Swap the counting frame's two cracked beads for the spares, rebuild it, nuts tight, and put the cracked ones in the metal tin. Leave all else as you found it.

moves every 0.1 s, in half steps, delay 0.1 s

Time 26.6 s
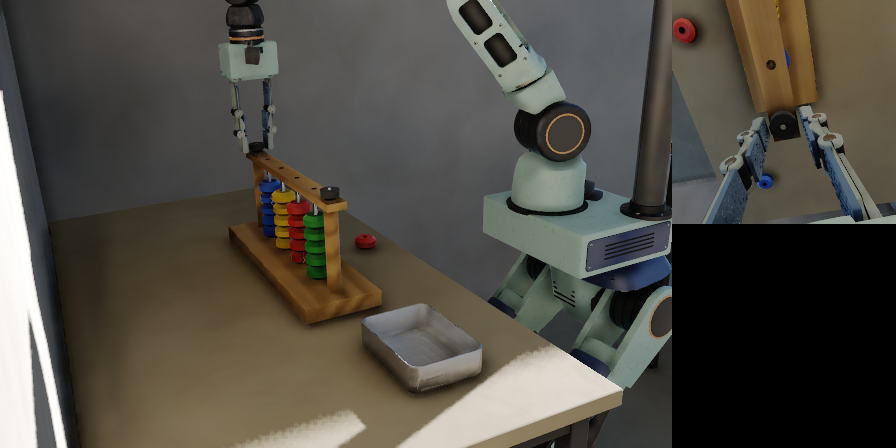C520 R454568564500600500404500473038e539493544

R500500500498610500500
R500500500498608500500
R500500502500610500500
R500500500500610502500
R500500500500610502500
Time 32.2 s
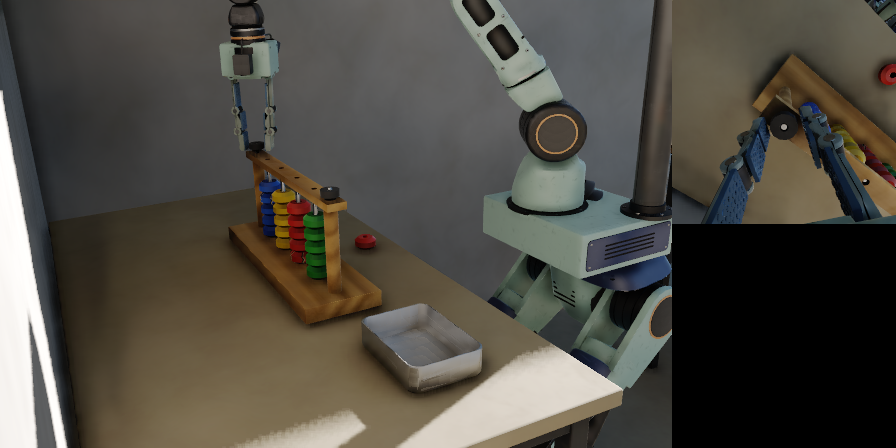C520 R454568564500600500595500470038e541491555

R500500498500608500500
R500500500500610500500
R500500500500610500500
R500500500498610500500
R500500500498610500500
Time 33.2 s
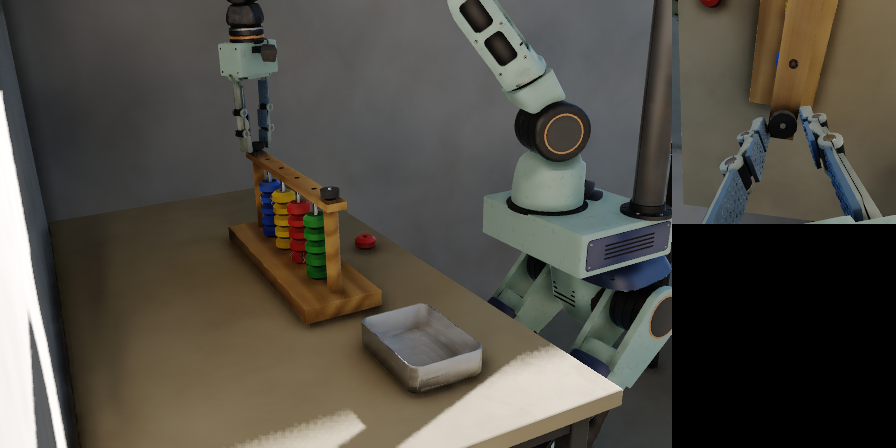C520 R454568564500600500420500439038e539492544

R500500500500610502500
R500500500500610500500
R500500500498608500500
R500500500500606502500
R500500500500598502500
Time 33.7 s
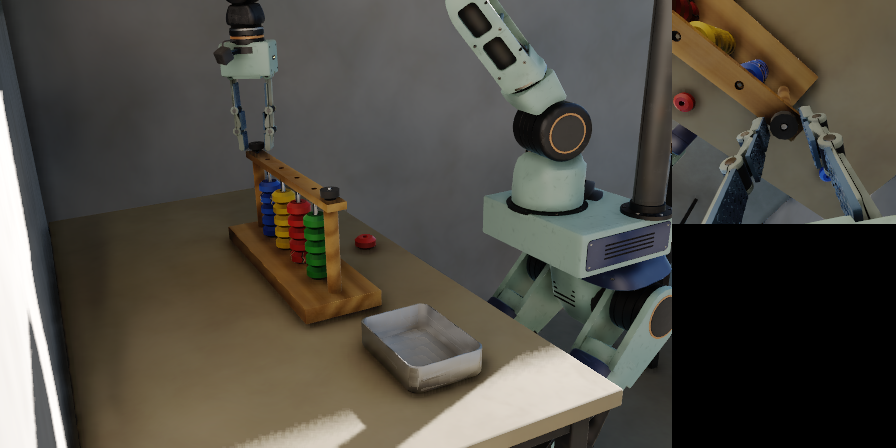C520 R454568564500600500407500537038e538494539

R500500498500584500500
R500500500500548500500
R500500502500518500500
hold
R500500500500500500482
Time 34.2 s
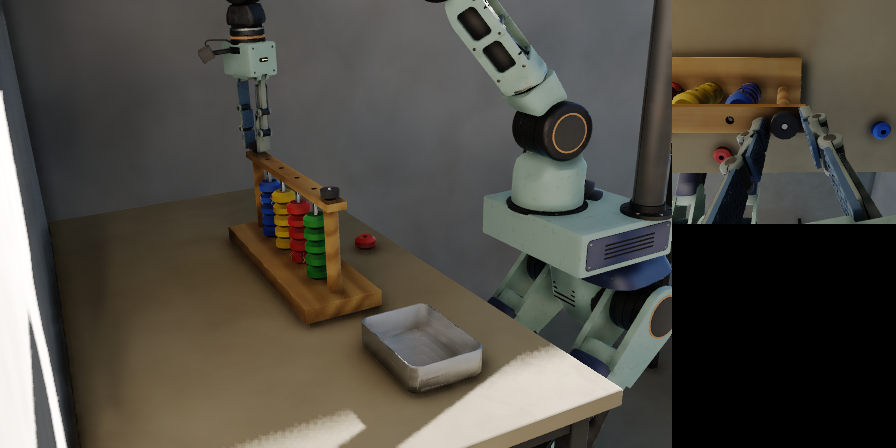C520 R454568564500600500437500578038e538494537

R500500500500498500500
R500500500
hold
hold
hold
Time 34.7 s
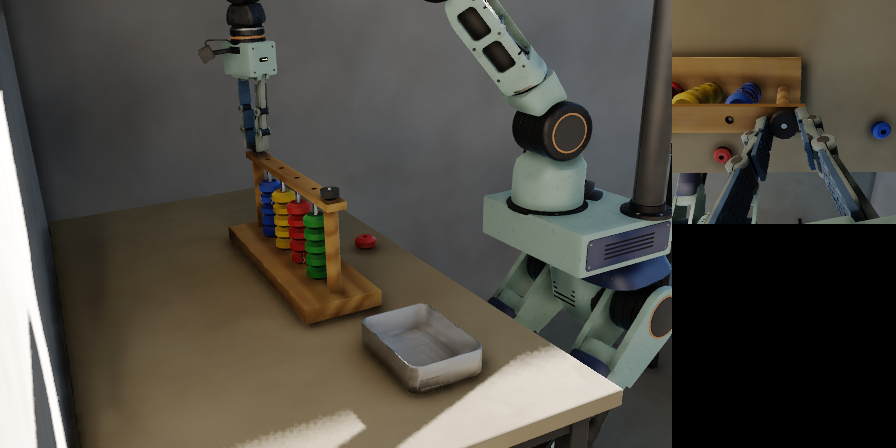C520 R454568564500600500437500577029e538494537

R500500500500494500500
R500500500500466500500
R500500500500432500500
R500500500500408500500
R500500500500396500500
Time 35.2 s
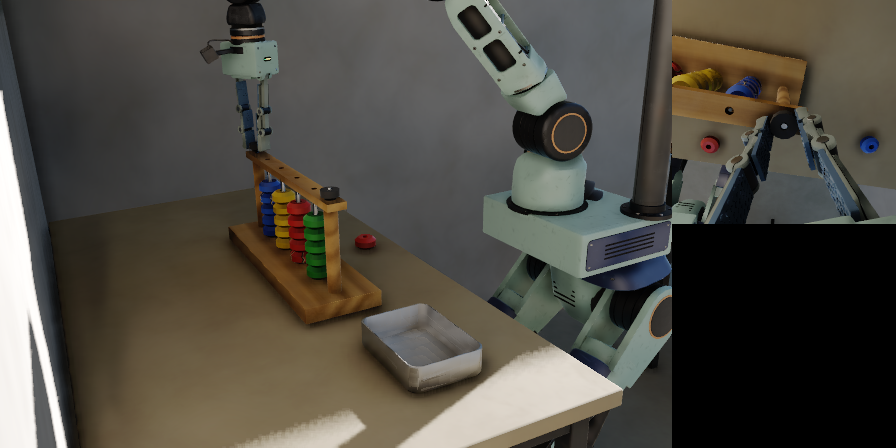C520 R454568564500600500414500551029e538493540

R500500500502392498500
R500500500502392498500
R500502500500390500500
R500502500500390498500
R498502500502390498500
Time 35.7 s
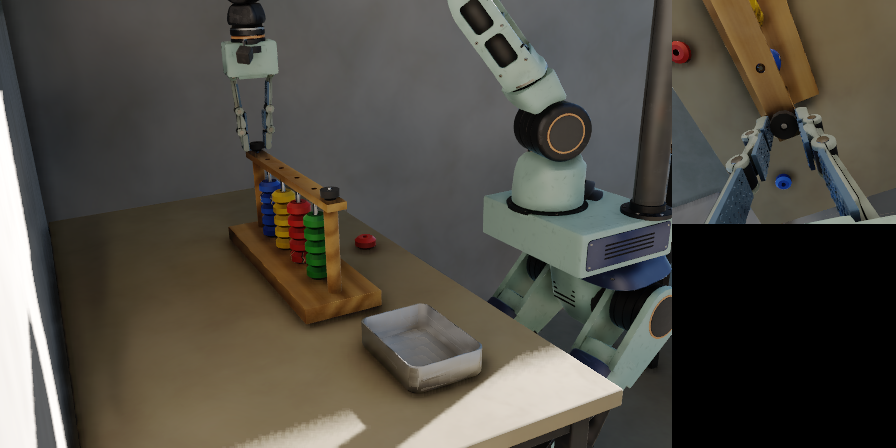C520 R454568564500600500412500452029e540492545

R498502500500392498500
R498502500500392498500
R500502500502390500500
R500502500502390500500
R498502500502390500500
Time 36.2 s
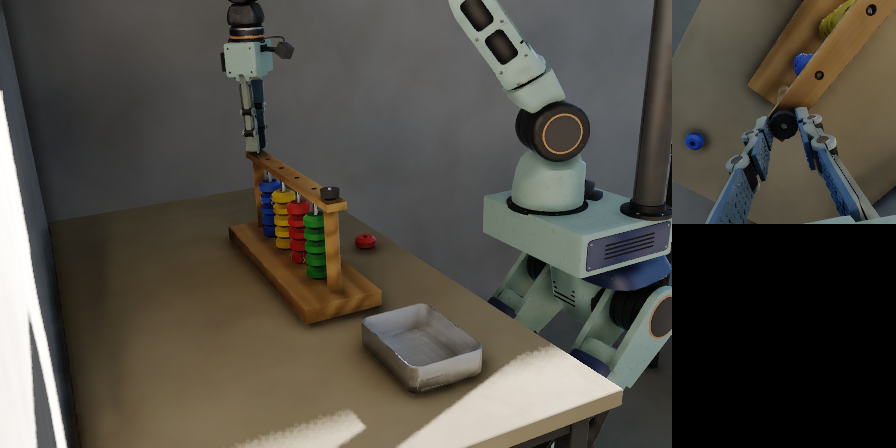C520 R454568564500600500497500400029e540491550

R498502500502392500500
R498502500502390500500
R498502500502388500500
R500502500502390500500
R500502500500390500500
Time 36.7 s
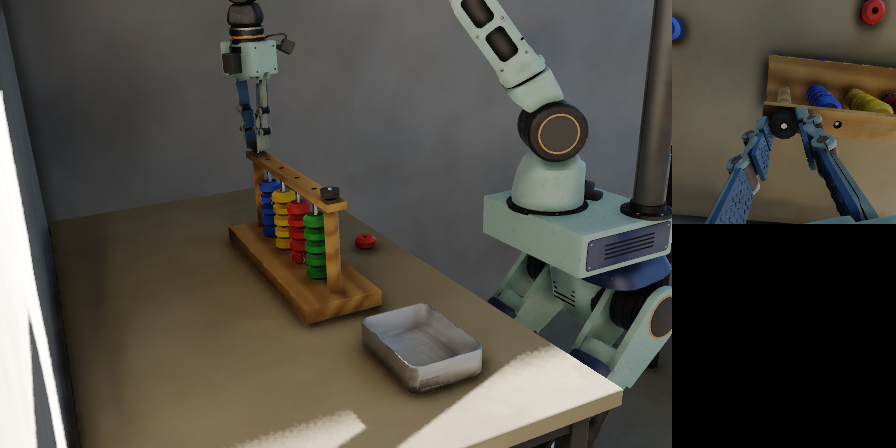C520 R454568564501600500578500438029e540491554

R500502500500390500500
R500502500500390500500
R500502500500392500500
R500502500500400500500
R500502500500418500500
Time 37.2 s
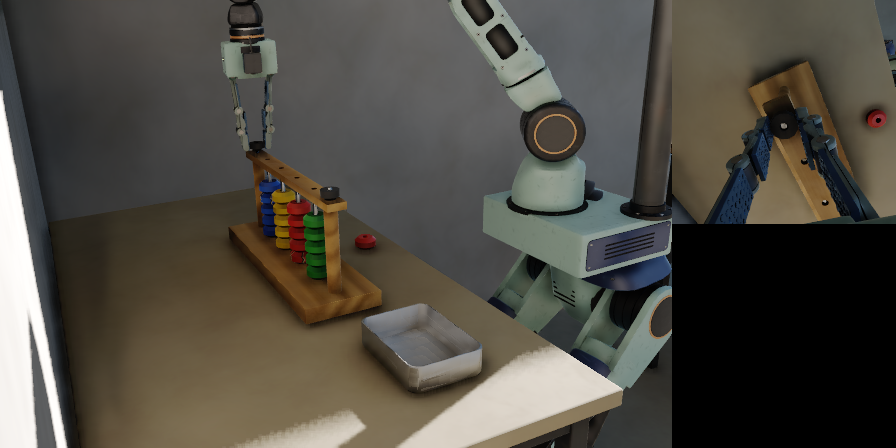C520 R454567564500600500594500535029e541491558

R500500502500452500500
R500498500500484500500
hold
hold
hold
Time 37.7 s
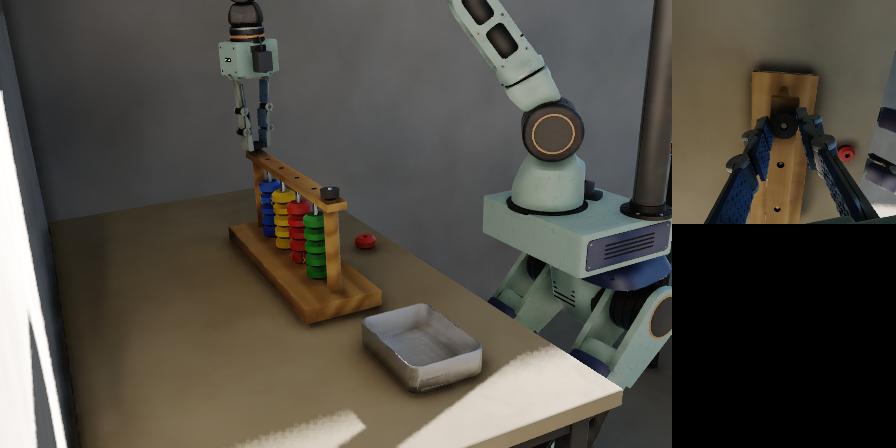C520 R454567564500600500573500569029e541491560

R500476500
R504456500500504500500
R520456502500530500500
R543474505500560500500
R573508507500580500500
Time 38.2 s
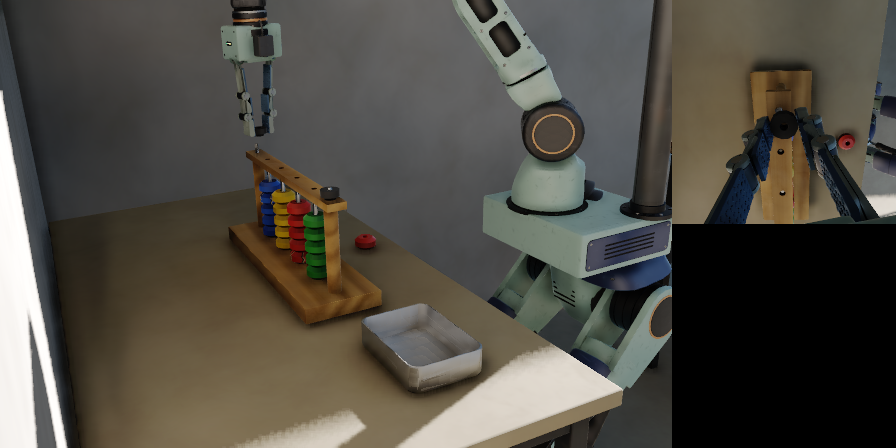C520 R459559565500600500586500550029e546488558

R596540509500594500500
R592574509498600500500
R572596510498602498500
R551616506500604498500
R534622502500602498500
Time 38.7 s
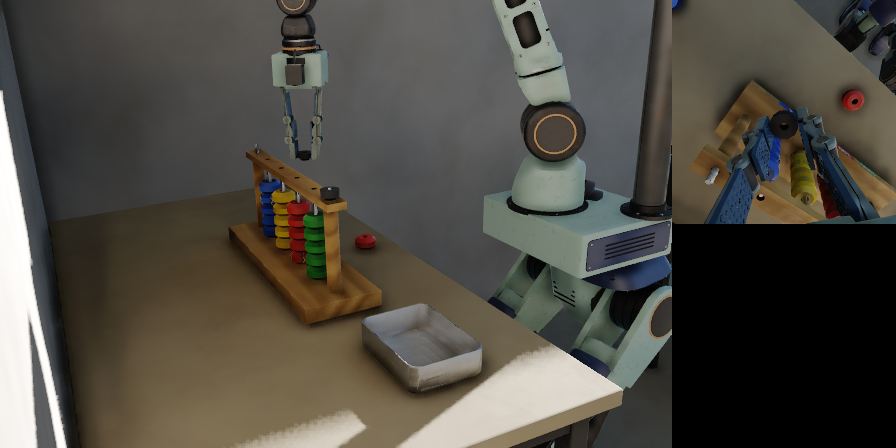C520 R480581567500600500592500460029e561481555

R520622502500596500500
R510624503500592500500
R506604501500570500500
R504582500500548500500
R500554500500524502500
